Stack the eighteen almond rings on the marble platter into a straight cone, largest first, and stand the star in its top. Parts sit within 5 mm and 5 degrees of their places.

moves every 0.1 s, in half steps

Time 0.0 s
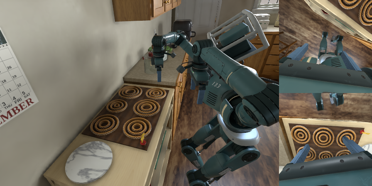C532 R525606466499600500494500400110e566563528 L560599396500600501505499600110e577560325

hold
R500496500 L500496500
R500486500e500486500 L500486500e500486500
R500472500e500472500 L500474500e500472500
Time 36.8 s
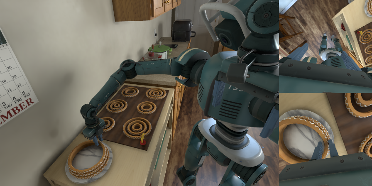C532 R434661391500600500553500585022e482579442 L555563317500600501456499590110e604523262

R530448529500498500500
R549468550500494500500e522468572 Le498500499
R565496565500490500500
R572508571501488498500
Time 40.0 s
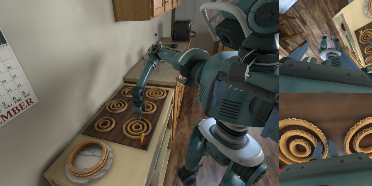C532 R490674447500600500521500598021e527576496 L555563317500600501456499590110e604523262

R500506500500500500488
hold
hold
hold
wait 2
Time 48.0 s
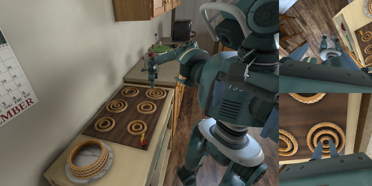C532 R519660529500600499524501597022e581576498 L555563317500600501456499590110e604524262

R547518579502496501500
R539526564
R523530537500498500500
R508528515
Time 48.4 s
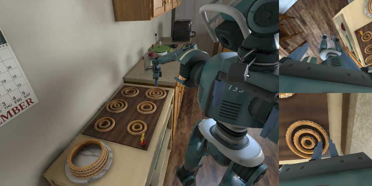C532 R527665543499600499521501598022e580580499 L555563317500600501456499590110e604524262

R501520502
R498510499
hold
hold
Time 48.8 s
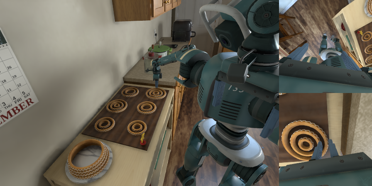C532 R527668543500600500521500598022e579581499 L555563317500600501456499590110e604524262

hold
R502510501
R504518501
R502522501
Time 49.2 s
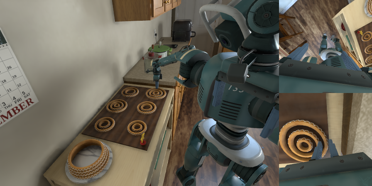C532 R528670543500600500521500598022e579582499 L555563317500600501456499590110e604524262

R500520500
R500522500
R500520500
R500514500
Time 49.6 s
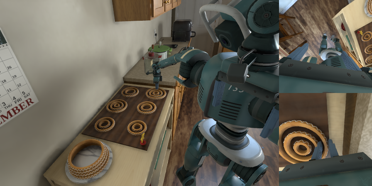C532 R528675543500600500521500598022e578584499 L555563317500600501456499590110e604524262

R500508500
hold
hold
R500504500500500500487
hold
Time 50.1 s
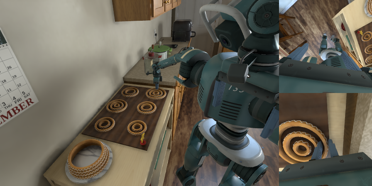C532 R528675543499600500521500598021e577585499 L555563317500600501456499590110e604524262

hold
hold
hold
hold
R500488500
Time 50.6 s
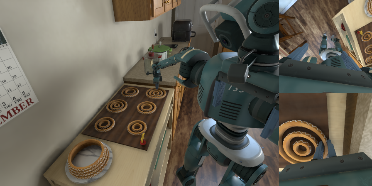C532 R528675543499600500521500598015e577585499 L555563317500600501456499590110e604524262

R501468498
R493442488e517468498
R483426473500502500500e522460496
R465444445e513462499
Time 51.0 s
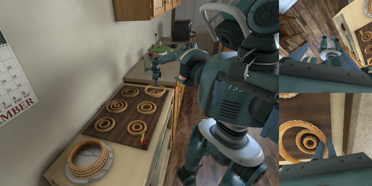C532 R525662539499600501522499598014e581578498 L555563317500600501456499590110e604524262

R452474419498504499500e500472500
R443488406498504499500e489482503
R443488406500504500500e482488505
R444490406500506500500
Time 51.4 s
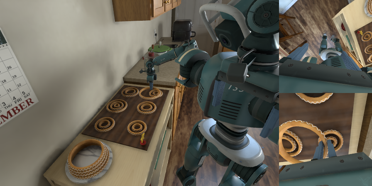C532 R513659519500600501525499597014e579573499 L555563317500600501456499590110e604524262

R444490406498506499500
R444490408498506499500e462498509
R442490408498506499500e456506509
R443490406500506500500e448506509
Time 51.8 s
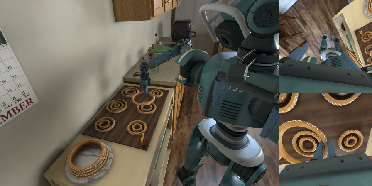C532 R501657499500600500529499596014e571572501 L555563317500600501456499590110e604524262

R443488406499508502500e440502507
R444490406498508501500e439508504
R444490408498508499500e429514504
R444488408500506500500
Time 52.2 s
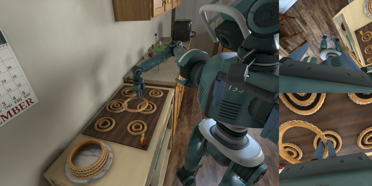C532 R488654479500600500535500594014e557574502 L555563317500600501456499590110e604524262

R442488408500506500500
R444492406498508499500
R443490406498508499500
R443488406499508502500
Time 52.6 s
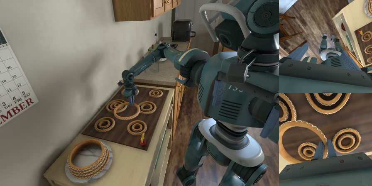C532 R476652458500600500540500592014e538575499 L555563317500600501456499590110e604524262

R444488406499508502500
R444490408500508500500
R442490408500506500500
R444490408500506500500
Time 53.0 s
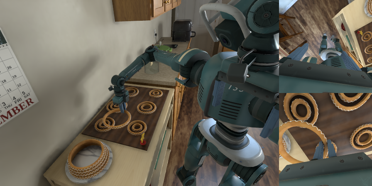C532 R463650438500600501545499589014e517576491 L555563317500600501456499590110e604524262

R444488406498506501500
R443490406498506501500
R442492408499506502500e424496428
R444492408499506502500
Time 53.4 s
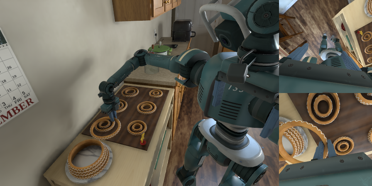C532 R451648418500600500549500587014e500577476 L555563317500600501456499590110e604524262

R442490408499506502500
R444492406500506500500
R444492408
R447494413499502502500
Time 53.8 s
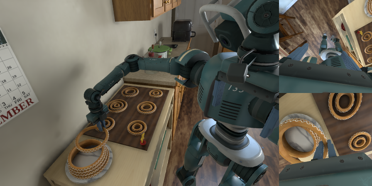C532 R439646398501600501552499585014e487577457 L555563317500600501456499590110e604524262

R456500426499504502500
R470510450
R483518477
R493514494
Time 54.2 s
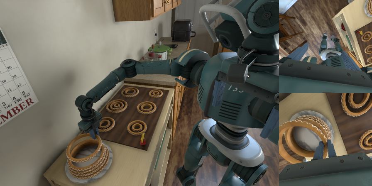C532 R433648389500600500554500584014e483579443 L555563317500600501456499590110e604524262

R498506499
hold
hold
R502500501
hold
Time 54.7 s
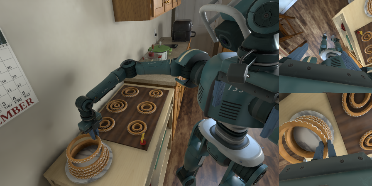C532 R433649389500600500554500584014e483579443 L555563317500600501456499590110e604524262

R500502500
R500508500
R500518500
R500526500
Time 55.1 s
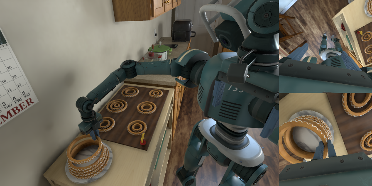C532 R433651389500600500554500584014e483580443 L555563317500600501456499590110e604524262

R500530500
R500526500
R500520500
R500512500
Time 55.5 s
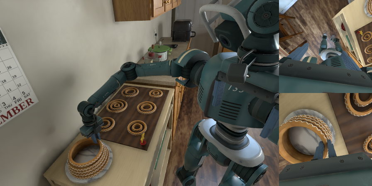C532 R433657389500600500554500584014e483583442 L555563317500600501456499590110e604524262

R500508500500500500510
R500504500500500500507
hold
hold
hold
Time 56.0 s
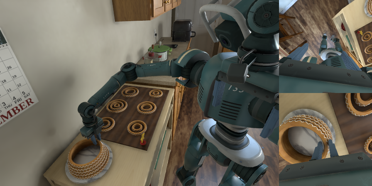C532 R433658389500600500554500584021e483583442 L555563317500600501456499590110e604524262

hold
R500484500
R501468504
R503454521
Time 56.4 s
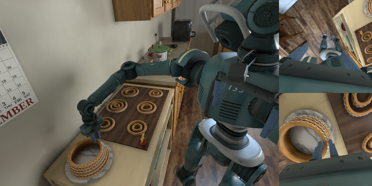C532 R433653390500600500554500584021e483582443 L555563317500600501456499590110e604524262

R507450543
R514472572
R518498594
R519512605e536496580
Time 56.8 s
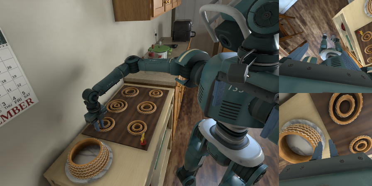C532 R436649406500600500554500584021e487579456 L555563317500600501456499590110e604524262

R519514605e541494577
R520514603e545496572
R520514603e546500566
R518512602e548498561
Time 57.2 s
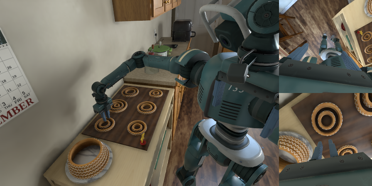C532 R441652429500600500554500584021e497578472 L555563317500600501456499590110e604524262

R518512602
R518512602
R520514603498500499500
R520514603
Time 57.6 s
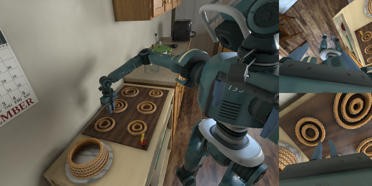C532 R445655451500600499554501584021e507578483 L555563317500600501456499590110e604524262

R517512604
R517512604
R520512603
R520512603
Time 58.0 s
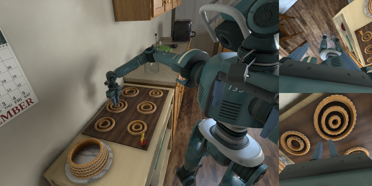C532 R449657474500600499553501584021e517577490 L555563317500600501456499590110e604524262

R518512602
R518514602
R519514598
R518522588
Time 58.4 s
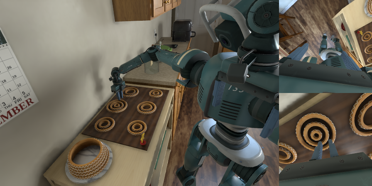C532 R453661495500600499554501584021e522577493 L555563317500600501456499590110e604524262

R512532570
R506534539
R503528513502500501500
R500518500
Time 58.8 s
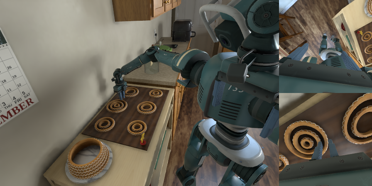C532 R455667503500600500553500584021e521578493 L555563317500600501456499590110e604524262

R501510498
hold
hold
hold
R499508502
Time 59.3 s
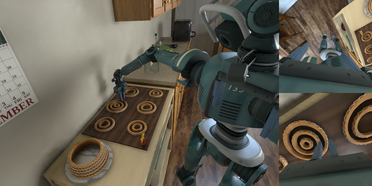C532 R455668503500600500554500584021e520578492 L555563317500600501456499590110e604524262

R499516504
R499522502
R501522502
R502520501
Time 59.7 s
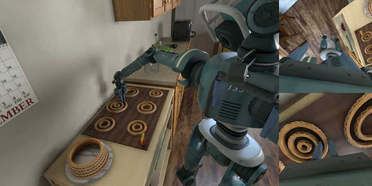C532 R455673503500600500554500584021e518579491 L555563317500600501456499590110e604524262

R500520500
R500516500
R500508500
R500508500500500500488
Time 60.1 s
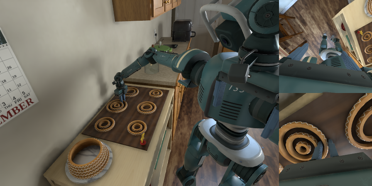C532 R455674503499600500554500584021e517580490 L555563317500600501456499590110e604524262

hold
hold
hold
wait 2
R500492500
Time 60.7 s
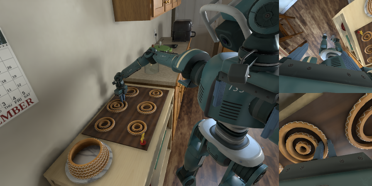C532 R455674503499600500554500584015e517580490 L555563317500600501456499590110e604524262

R499472498
R497440489
R497422474
R489436441
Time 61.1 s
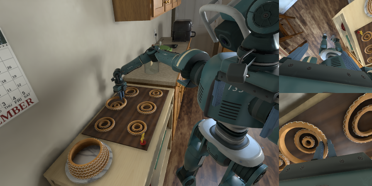C532 R454664500500600500553500584014e522577493 L555563317500600501456499590110e604524262

R482460412
R478474397
R481476395
R481476395
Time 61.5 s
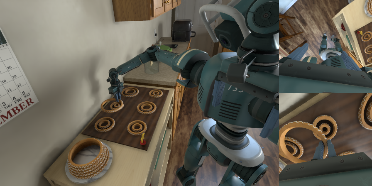C532 R450656480500600500554500584014e520577492 L555563317500600501456499590110e604524262

R480476397
R481478395e461500475 Le500500500
R481478395e456496472
R480474397
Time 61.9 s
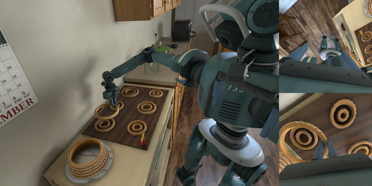C532 R446651457499600500554500584014e512577487 L555563317500600501456499590110e604524262

R482476398
R480478397
R481478395
R481482395498500499500
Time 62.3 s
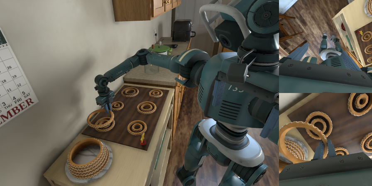C532 R442646435500600500554500584014e502577478 L555563317500600501456499590110e604524262

R481486395
R481490395
R479492395e451494427
R481492395
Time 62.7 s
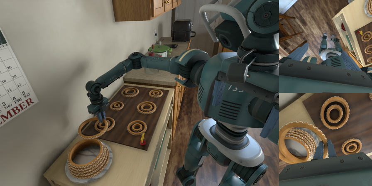C532 R437644412500600500554500584014e491576463 L555563317500600501456499590110e604524262

R481492395
R482496404
R485502417
R490510445
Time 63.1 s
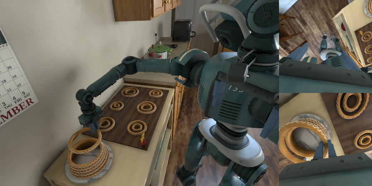C532 R433643391500600500554500584014e483577446 L555563317500600501456499590110e604524262

R495516474
R498514493
R499508498
hold
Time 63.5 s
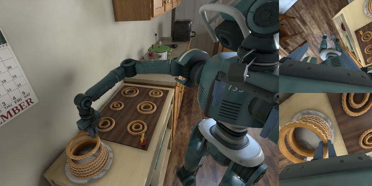C532 R433646388500600499554500584014e483578443 L555563317500600501456499590110e604524262

hold
hold
hold
R499508502
R500516500
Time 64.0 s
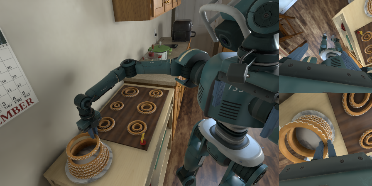C532 R433646388500600499554501584014e483579443 L555563317500600501456499590110e604524262

R500526500
R502528501
R502526501
R500518500
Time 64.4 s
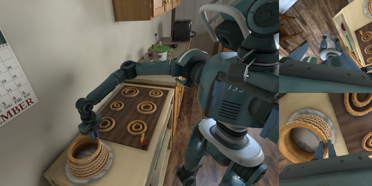C532 R433652388500600499554501584014e483581442 L555563317500600501456499590110e604524262

R500512500
R500508500502500501510
R500506500502500501507
hold
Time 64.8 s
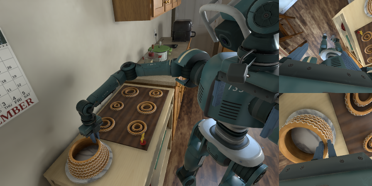C532 R433654388500600500554500584014e482582441 L555563317500600501456499590110e604524262

hold
hold
hold
hold
hold
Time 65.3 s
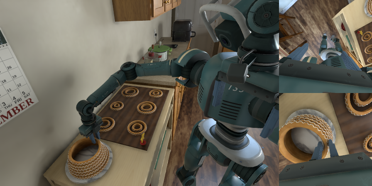C532 R433654388500600500554500584021e482582441 L555563317500600501456499590110e604524262

R500482500
R501464504
R508452525500502500500
R518454550500506500500
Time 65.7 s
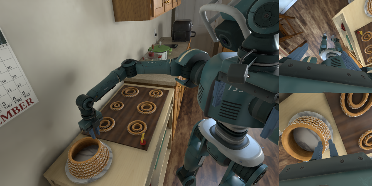C532 R434646391500600500555500584021e483579445 L555563317500600501456499590110e604524262

R527474578500508500500
R532498596500512500500
R536512605501514498500
R536514605499516498500
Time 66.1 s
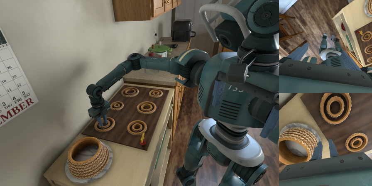C532 R441646412500600500562500578021e491577463 L555563317500600501456499590110e604524262

R536514603500516500500
R536512603500518500500
R536512603501520498500
R536512603501520498500
